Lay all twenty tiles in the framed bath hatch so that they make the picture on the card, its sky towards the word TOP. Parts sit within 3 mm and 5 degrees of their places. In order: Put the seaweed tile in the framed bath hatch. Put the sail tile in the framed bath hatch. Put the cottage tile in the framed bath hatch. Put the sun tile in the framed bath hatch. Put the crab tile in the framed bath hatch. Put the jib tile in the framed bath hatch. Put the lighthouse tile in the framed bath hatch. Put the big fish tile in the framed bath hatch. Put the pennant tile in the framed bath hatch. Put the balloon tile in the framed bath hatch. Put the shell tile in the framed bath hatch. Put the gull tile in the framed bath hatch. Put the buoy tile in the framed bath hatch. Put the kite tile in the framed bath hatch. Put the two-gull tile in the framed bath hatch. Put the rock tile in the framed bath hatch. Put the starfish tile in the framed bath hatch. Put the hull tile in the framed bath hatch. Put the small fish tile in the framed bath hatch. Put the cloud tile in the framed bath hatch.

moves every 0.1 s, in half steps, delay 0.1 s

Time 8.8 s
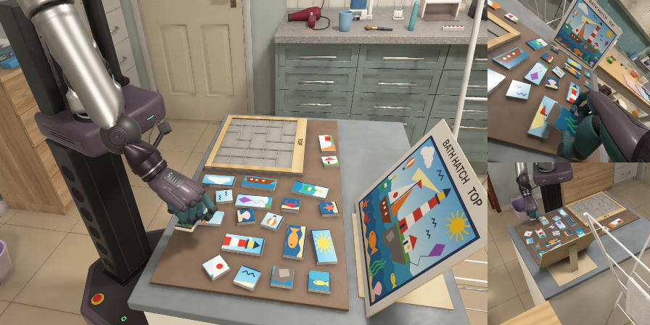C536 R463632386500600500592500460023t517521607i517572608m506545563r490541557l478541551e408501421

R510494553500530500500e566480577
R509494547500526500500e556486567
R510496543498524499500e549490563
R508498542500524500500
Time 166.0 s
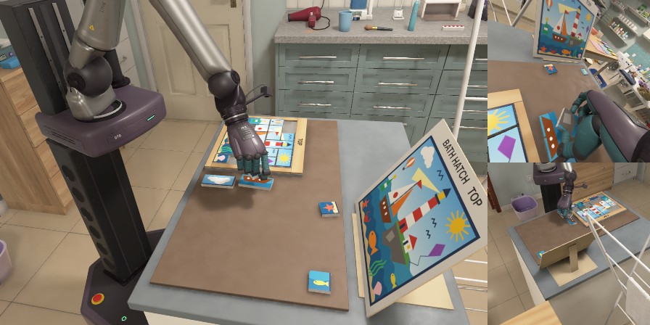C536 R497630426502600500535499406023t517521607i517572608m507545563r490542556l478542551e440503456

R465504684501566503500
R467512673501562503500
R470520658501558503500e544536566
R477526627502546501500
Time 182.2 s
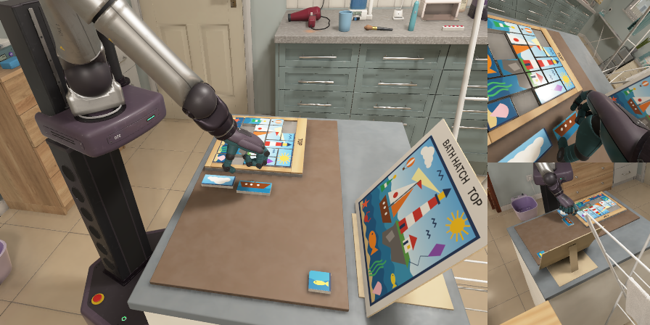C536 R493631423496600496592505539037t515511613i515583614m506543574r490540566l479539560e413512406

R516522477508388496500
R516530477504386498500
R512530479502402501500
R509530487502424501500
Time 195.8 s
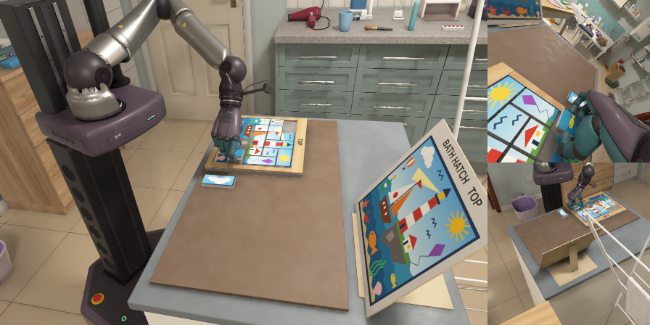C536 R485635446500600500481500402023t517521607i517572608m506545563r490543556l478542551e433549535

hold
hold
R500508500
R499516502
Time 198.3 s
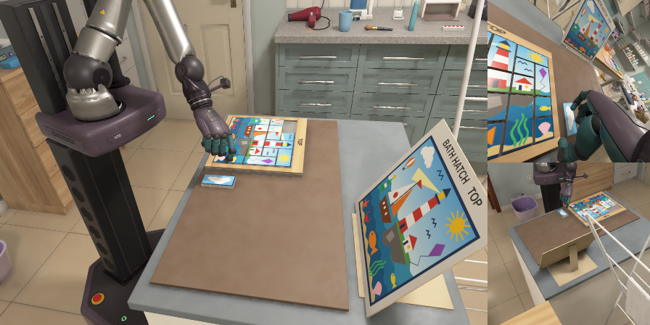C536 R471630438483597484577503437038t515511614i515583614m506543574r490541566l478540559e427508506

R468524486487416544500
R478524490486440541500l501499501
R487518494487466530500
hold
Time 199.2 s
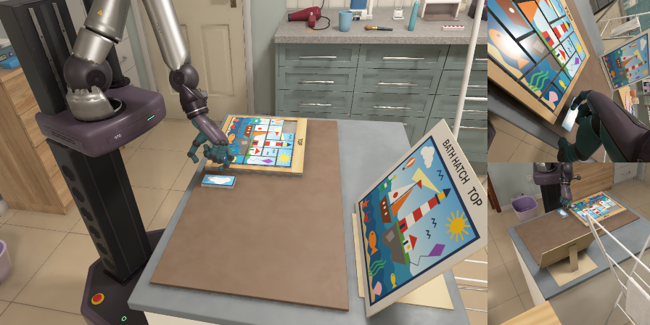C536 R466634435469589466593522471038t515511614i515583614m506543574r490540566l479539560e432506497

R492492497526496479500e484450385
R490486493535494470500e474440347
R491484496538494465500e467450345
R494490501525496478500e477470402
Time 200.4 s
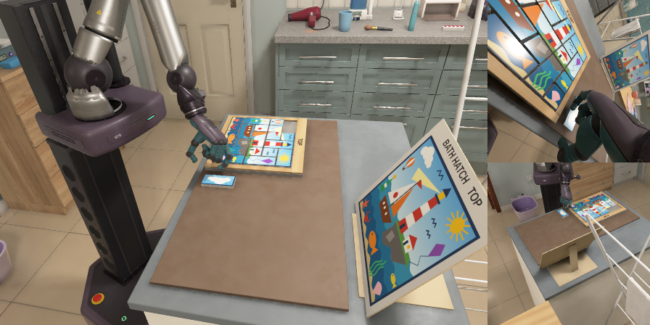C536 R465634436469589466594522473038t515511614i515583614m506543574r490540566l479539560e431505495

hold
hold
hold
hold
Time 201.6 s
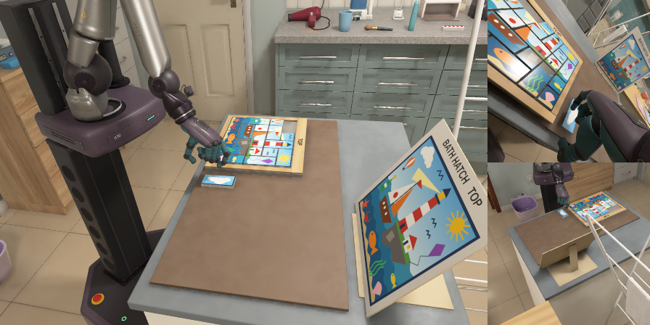C536 R465633435485597483597511478038t515511614i515583614m506543574r490540566l479539560e428497471

R505508506464506531500e529554664
R503502507469504525500e514552650
R503498507
hold
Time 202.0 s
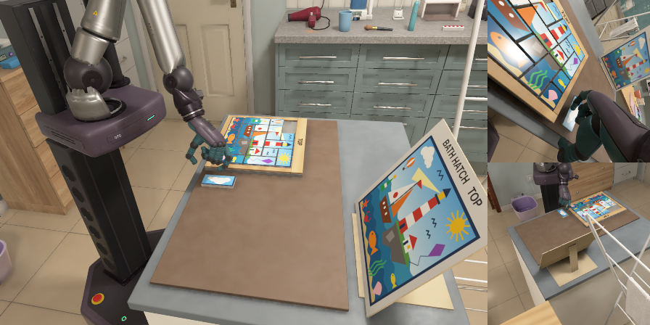C536 R466635435470590468594522473038t515511614i515583614m506543574r490540566l479539560e432504493

hold
hold
hold
R497496498510498492500
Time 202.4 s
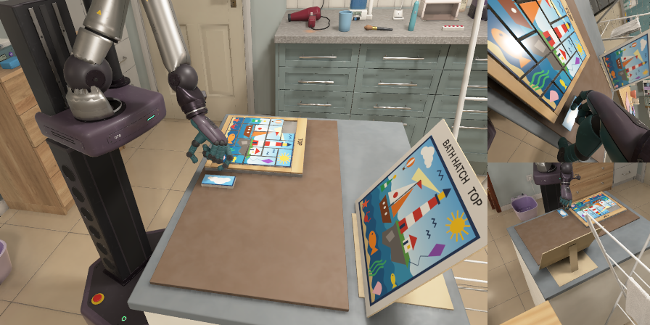C536 R466634436469589466593522472038t515511614i515583614m506543574r490540566l479539560e432505495

R495494497520498485500
R492490494527496477500e471444350
R493486496531496473500e464452347
R495484497532496471500e458464358
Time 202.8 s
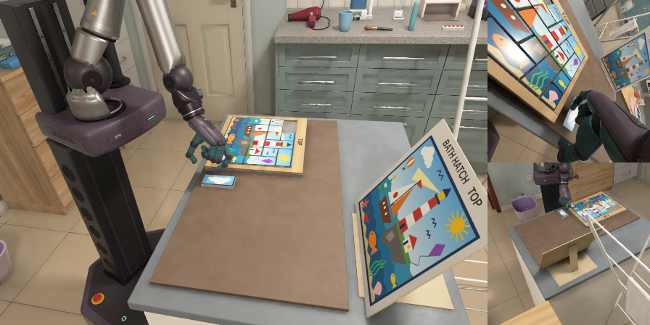C536 R465634435476594474595518475038t515511614i515583614m506543574r490540566l479539560e429498476

R497488501525496478500e469478399
R498498503506498495500e494496474
R500508507489502509500
R502512508477504520500
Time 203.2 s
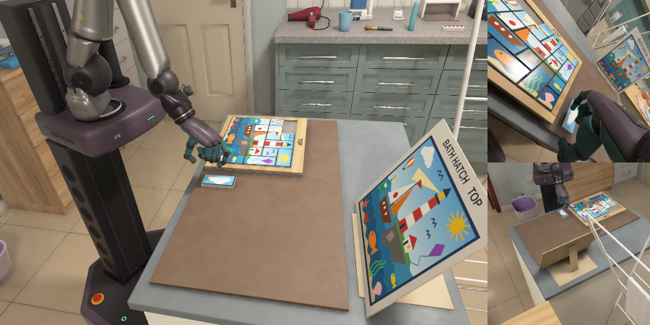C536 R465633436485598484597511478038t515511614i515583614m506543574r490540566l479539560e427496467

R503510507472504524500
R504504505469504525500
R504498505475502519500
hold
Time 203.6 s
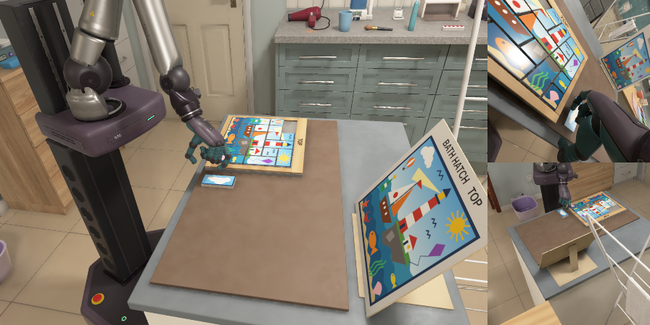C536 R465635436472591470594521474038t515511614i515583614m506543574r490540566l479539560e432503490

R500496500492500504500
hold
hold
hold
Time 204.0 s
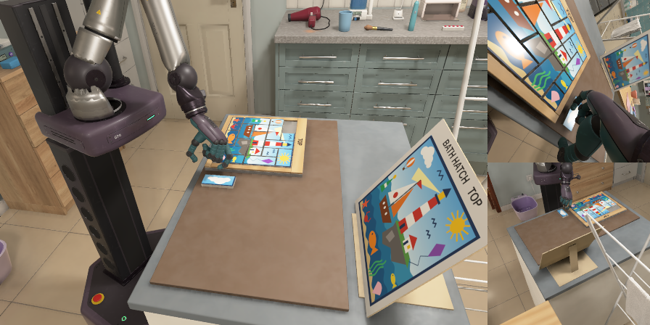C536 R465634436469589466593522472038t515511614i515583614m506543574r490540566l479539560e431505495

R497498498510500492500
R496494495518498484500
R494490491527496477500e476446353
R495486489531496473500e466452347
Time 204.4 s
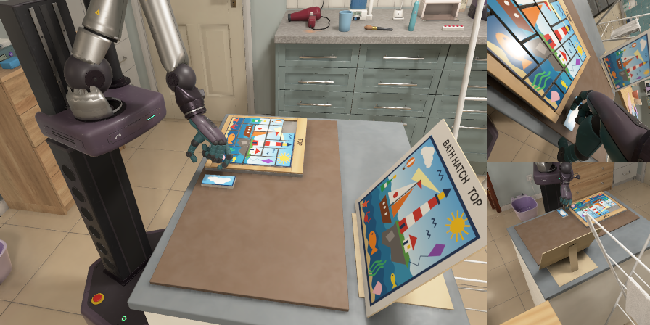C536 R465634436473592471594520474038t515511614i515583614m506543574r490540566l479539560e430500483

R496486492532496471500
R498488496
R501498498503500495500
R503508502486502510500
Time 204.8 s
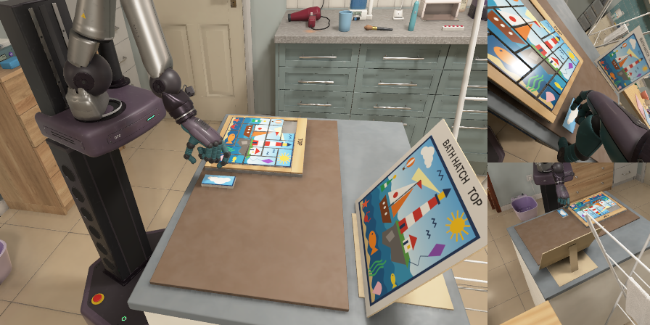C536 R465633435486598484597511478038t515511614i515583614m506543574r490540566l479539560e426495466

R502512504475502522500
R504510505470504526500
R503504502470504526500
R505498503476502518500
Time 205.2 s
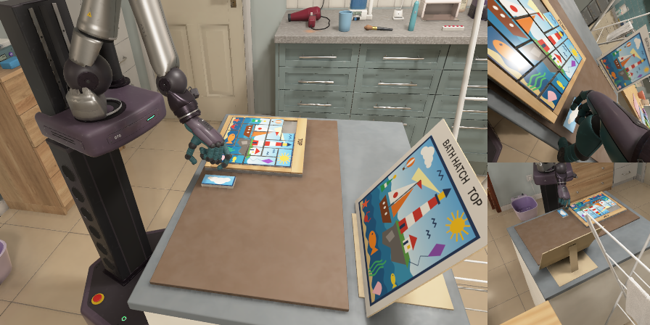C536 R465635435474593473595519475038t515511614i515583614m506543574r490540566l479539560e432501485

hold
hold
hold
hold
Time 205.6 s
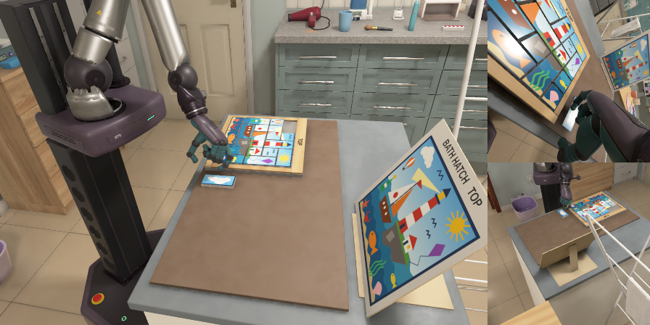C536 R466634436469589466594522472038t515511614i515583614m506543574r490540566l479539560e432505494

hold
R495496497510500492500
R492494497521498483500
R492490494528496476500e474444349
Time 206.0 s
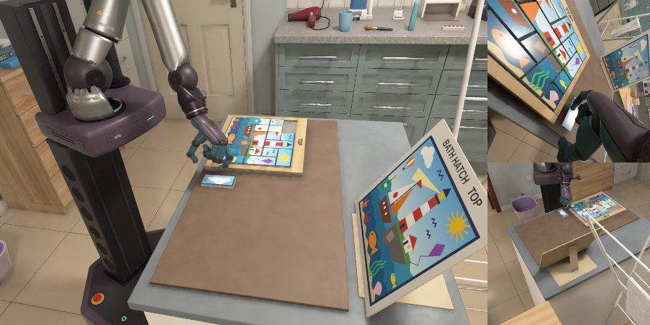C536 R466634436470590468594521473038t515511614i515583614m506543574r490540566l479539560e431502489

R493486496532496471500e465450345
R495484497532494471500e460464359
R497490501520496482500e475480415
R499502504501500498500e501500498
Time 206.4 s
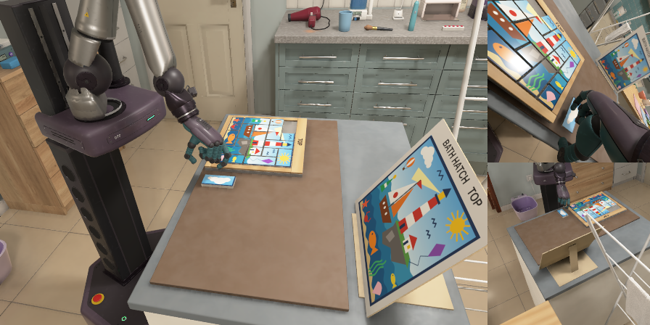C536 R465633435484597482597512478038t515511614i515583614m506543574r490540566l479539560e426495467

R500510507483502515500e526520576
R502512508473504523500e532536631
R503508507468504526500
R503502507470504523500
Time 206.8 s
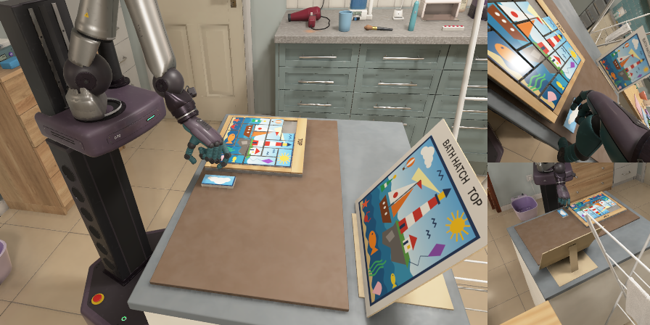C536 R465635436477594476596517476038t515511614i515583614m506543574r490540566l479539560e431500482

R504498505480502515500
R502496501
hold
hold
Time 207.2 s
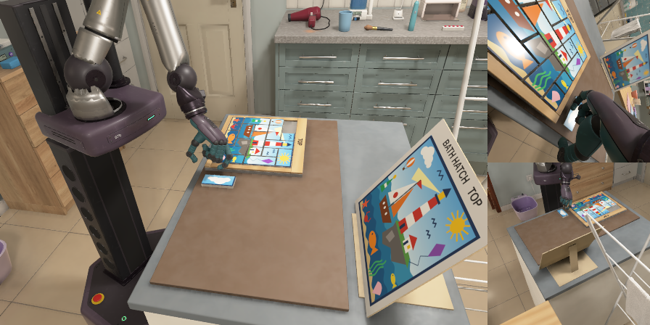C536 R465634437469589466594522473038t515511614i515583614m506543574r490540566l479539560e431504495

hold
hold
R499510497
R502518494
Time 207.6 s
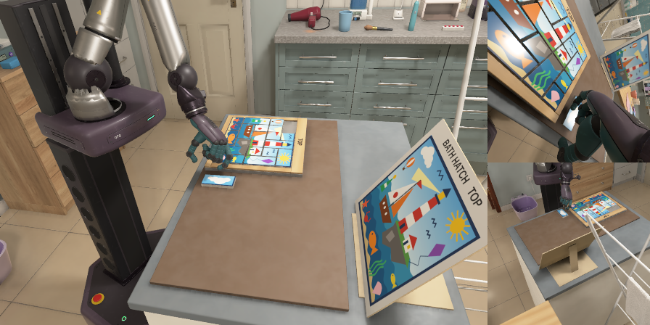C536 R465634436469589466593522472038t515511614i515583614m506543574r490540566l479539560e432505495

R502522494
R502518494
R499512494
R497506493
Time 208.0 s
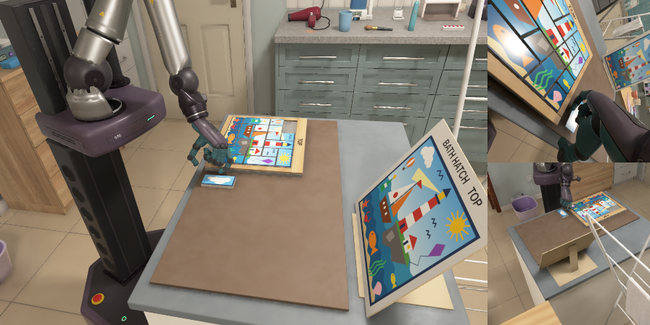C536 R466637436469589466593522472038t515511614i515583614m506543574r490540566l479539560e435507494

R496502485
R495500479
R492498473
R493498471
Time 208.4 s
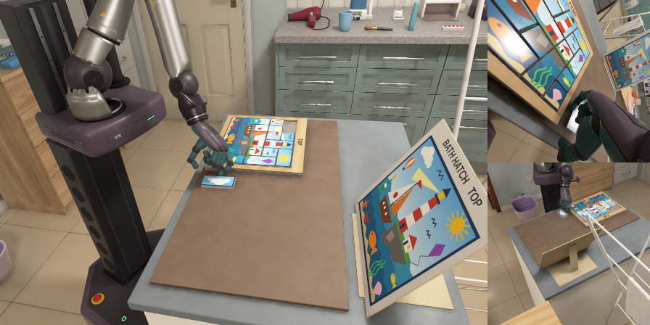C536 R466638433469589466593522472038t515511614i515583614m506543574r490540566l479539560e437506491

R493498478
hold
R496488492507500493500
R496476495516500484500
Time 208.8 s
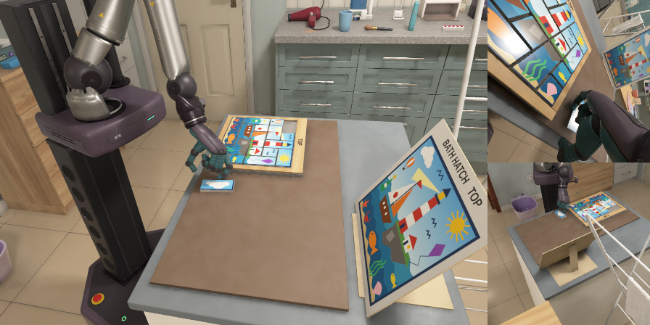C536 R465638430469589466594522473038t515511614i515583614m506543574r490540566l479539560e438505487

R497464491522510474500
R499456487524526465500
R504458483523552460500
R506466480520578456500
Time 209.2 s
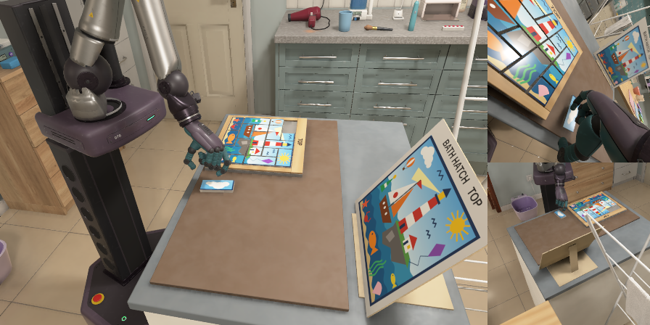C536 R465633429480595478594512467038t515511614i515583614m506543574r490540566l479539560e429497472

R511480476522600457500
R511494473523614462500
R511508476516608472500
R511514481508596484500
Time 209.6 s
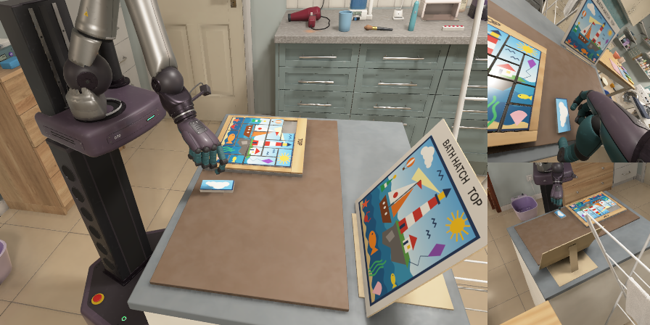C536 R467630426495600497565501424038t515511614i515583614m506543574r490540566l479539560e431500480

R513516485503584492500e566640716
R518514488499580494500e559680723
R521514487498584496500e551696689
R517518485497584498500e544686638
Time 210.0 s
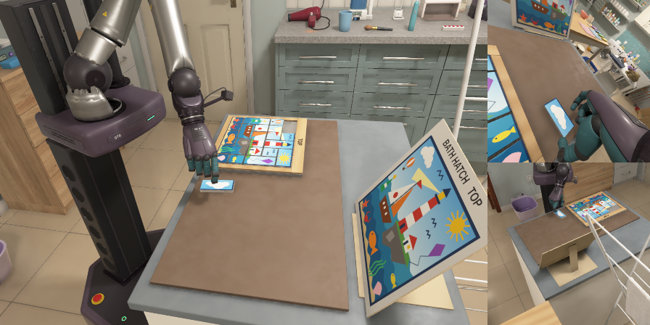C536 R470634424499600501522502403038t515511614i515583614m506543574r490540566l479539560e442523512

R511520483496572499500e538652584
R506520487497554501500e530608545
hold
R498506496500516500500
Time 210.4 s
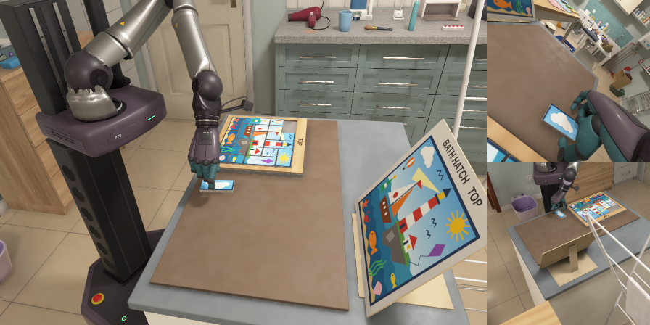C536 R472637422500600500485500401038t515511614i515583614m506543574r490540566l479539560e447543523

R497502498
hold
hold
hold
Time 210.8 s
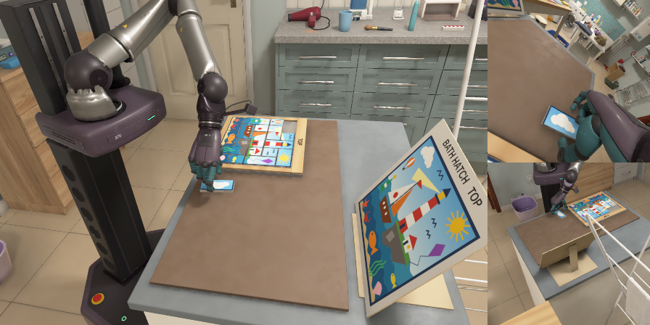C536 R472637422500600500481500402038t515511614i515583614m506543574r490540566l479539560e448544523

R499520497500490500500t501505493i501495493
R501538496500482500500
R501538496500482500500t501504495i501495496
Rt501505498i500495499
Rt501505499i500495500
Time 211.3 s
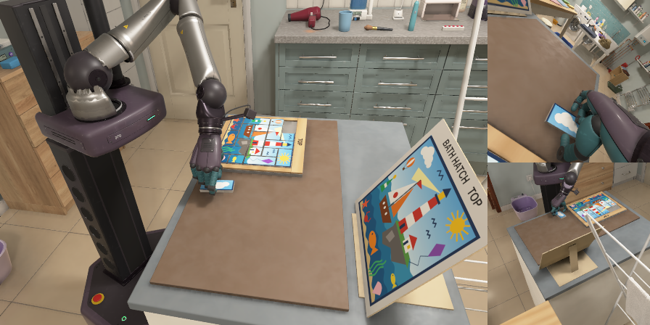C536 R473642421500600500488500401029t516516607i516577608m506543574r490540566l479539560e450543520

Rt500505500i500495500
Rt500503500i500495500
Rt500500499i500498500
R498498499t500504499i501495498m500500498r500501498l500501498
R498494499t500508498i501492497m500500497r500500497l501500497
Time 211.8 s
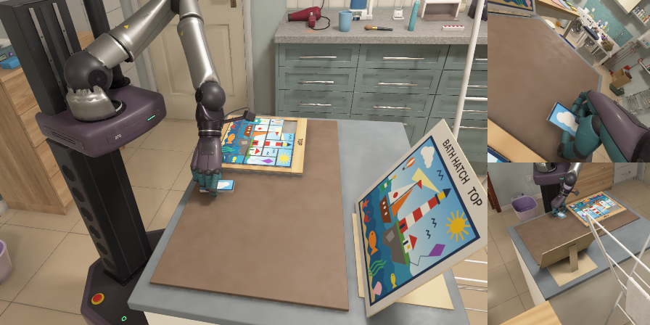C536 R473643421500600500490500401024t516520606i517573608m506543574r490540566l479539560e450543519

R498482499m500500497r500500497l501500497
R499470502500498500500t501510498i501490497m500500497r500500497l501500497
R510460514500490500500m500500497r500500497
R525456531500480500500m500500497r500500497l500500498
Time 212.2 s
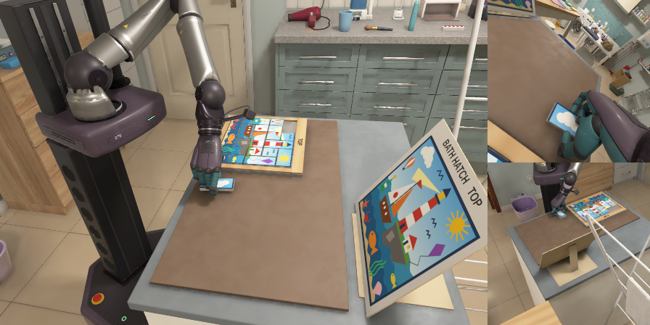C536 R473640421500600500490500400022t516521607i517572607m506544570r490540562l479539556e448541520

R548458561500462500500t501510497m500500497r500500497l500500498
R570462586500446500500
R587468610501432498500m500500497r500501498l500501498
R599472625501422498500
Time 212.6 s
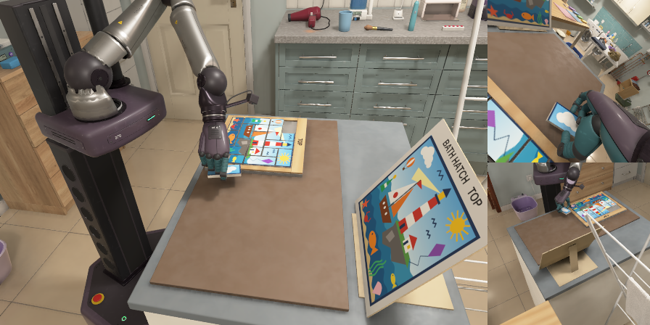C536 R481634431499600500511500401022t517521607i517572608m506544566r491540559l479539553e438534524

R604480631501418498500e443444498
R606486635500416500500m500501498r499501498l500501499e461444483
R608492636500414500500e482444466
R608494636501414498500
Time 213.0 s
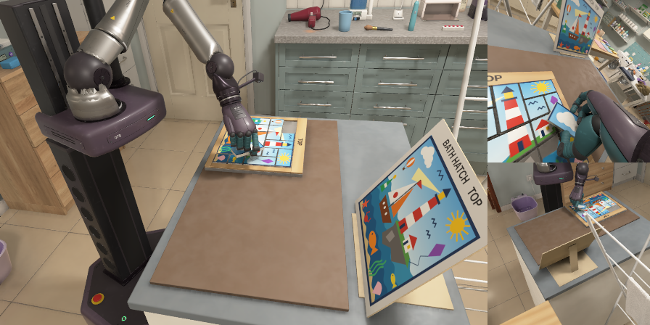C536 R498631452499600500553500415022t517521607i517572608m506544563r490541557l479541552e431525523

R611496636501414498500r500502499l500501499
R609500635501416498500
R604508628501420498500
R593516616502426497500
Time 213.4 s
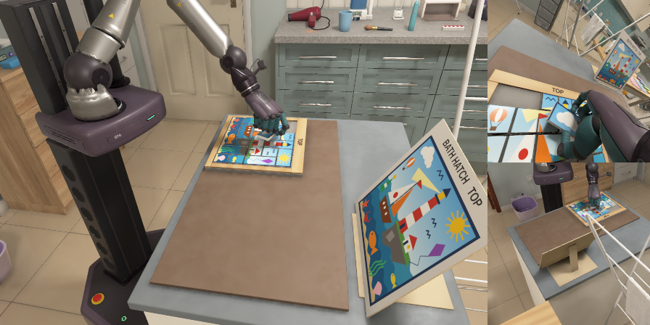C536 R515631473499600499586501448023t517521607i517572608m506545563r490543556l478542551e435518512

R575518592502442497500
R554518566504458498500
R532512539503476499500
hold
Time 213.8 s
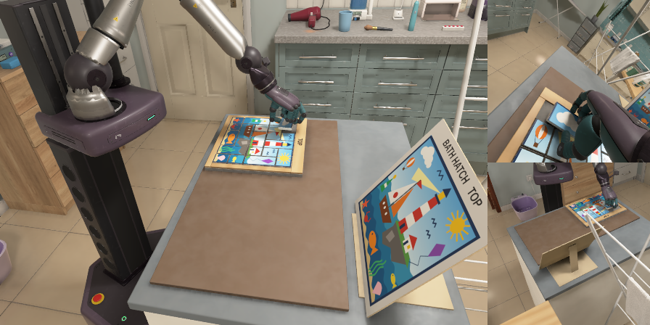C536 R527634488499600499597500477023t517521607i517572608m506545563r490543556l478542551e443516503

R503502507501496498500
R499500502501498498500
hold
hold
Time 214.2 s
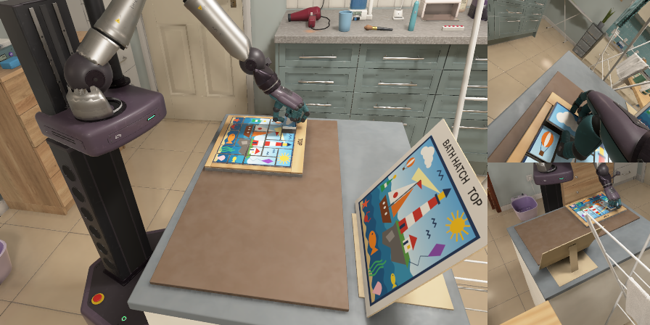C536 R528635489500600500598500481023t517521607i517572608m506545563r490543556l478542551e444516501

hold
R496506499
R494514498
R494518498
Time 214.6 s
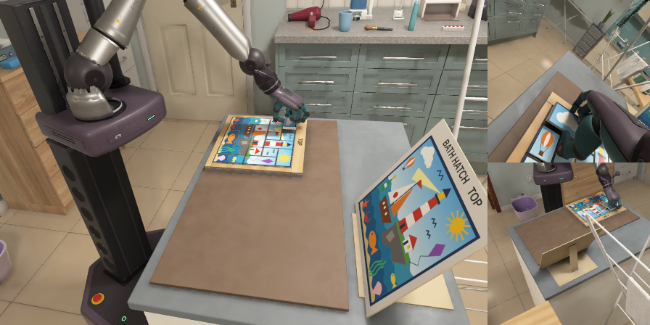C536 R528636489500600500598500481023t517521607i517572608m506545563r490543556l478542551e444517501

R497516498
R497510498
hold
hold
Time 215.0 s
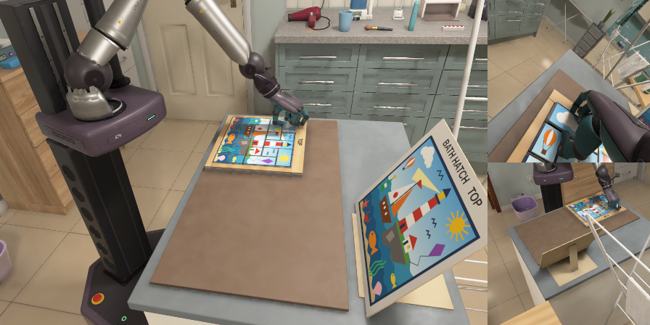C536 R528638489500600500598500481023t517521607i517572608m506545563r490543556l478542551e446518500

hold
Rt500505499i501495499
R497498501t499500500i500499500
R497496501t500498500i500502500
R498494499t498496500i499504499
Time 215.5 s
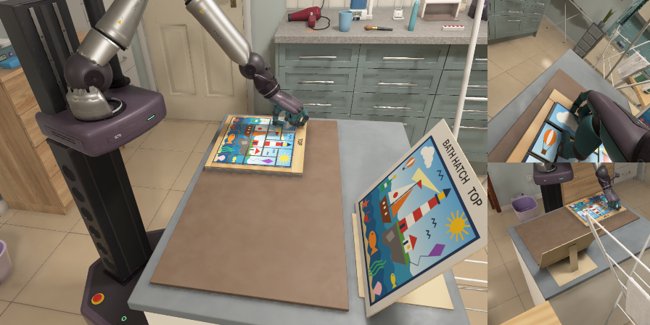C536 R528638489500600500598500481023t517521606i517573608m506545563r490543556l478542551e446518500

R498484499t499491506i499510506m500499503r500499502l500499501
R496468499t500487514i499518517m500500506r500497503l501497503
R489442502t500478516i500528514m500500506r500498506l500499504
R476418503t498472508m500500506r500499504l500499503
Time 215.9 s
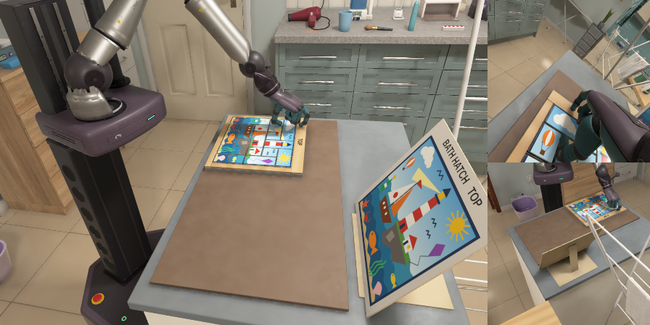C536 R528635489500600500598500481043t516509618i515589622m506544567r490541558l478540553e443515501

R464394507t499482501m500499505l501499505
R448378508t500493499m500500504r500500502
R437378511t501500500m500500502l501500504
R434388511r500500502l500500502
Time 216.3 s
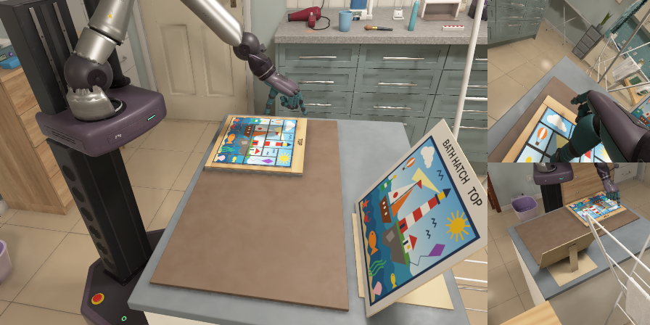C536 R522619490500600500598500481073t515487623i516606624m506544573r490540563l479539558e428506502

R443410510r500500502
R457434507r500500502
R473460504r500500502
hold
